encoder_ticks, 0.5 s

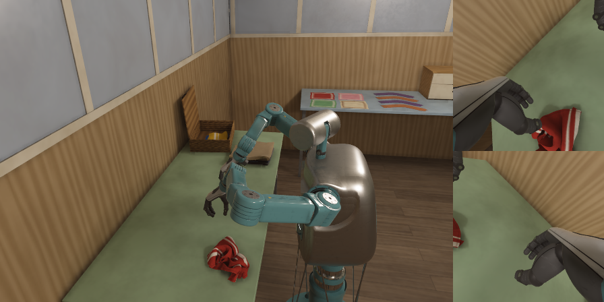R joints 129 34 -111 117 79 -71 85, 487 -115 202, -14 0 -99, 99 -1 -14, 36, tips 15 21 124, 21 72 125, 4 72 125. L joints 123 38 -105 118 76 -76 83, 488 126 202, -13 0 -99, -99 0 13, 36, tips 15 -21 125, 21 -73 125, 4 -73 125. Torso joints 254. Base. Camera 179 1247 1040, 21 -88 -43, -98 -22 -3
3510,2437,780,3384,2949,1237,3018,36,15,21,124,21,72,125,4,72,125,3443,2477,857,3392,2915,1182,2987,36,15,-21,125,21,-73,125,4,-73,125,254,0,0,2048

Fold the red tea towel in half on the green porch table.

3511,2439,780,3385,2949,1237,3019,36,15,21,124,22,72,125,4,72,125,3444,2476,857,3392,2915,1181,2988,36,15,-22,125,21,-73,126,4,-73,125,253,2,116,2048
